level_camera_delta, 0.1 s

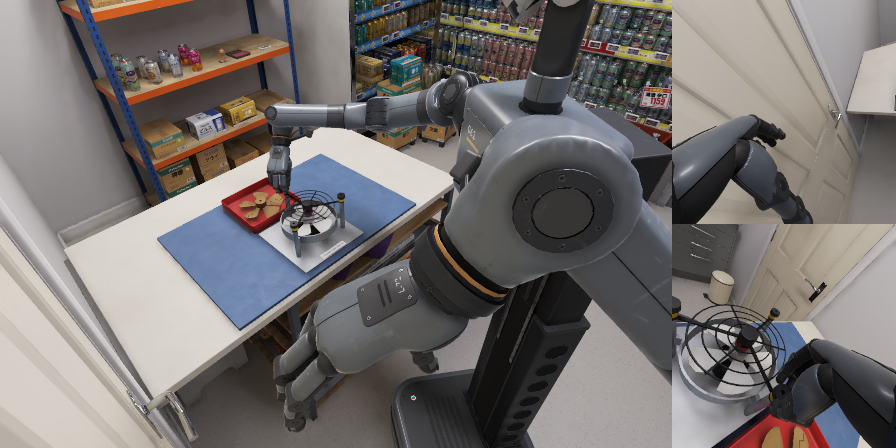R -213 782 1119, 0 100 0, -25 0 -97, 22, tips 17 26 124, 25 65 124, 6 64 125, -13 40 66. L 6 331 187, 0 100 0, 99 0 13, 96, tips 17 13 122, 29 -106 123, 6 -107 125, -18 -107 121. Base. Camera 946, -3 65 76, 100 5 0

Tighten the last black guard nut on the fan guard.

R500499500500500499497t500499500i500496500m500494500r500500500 L501500500 B500500500
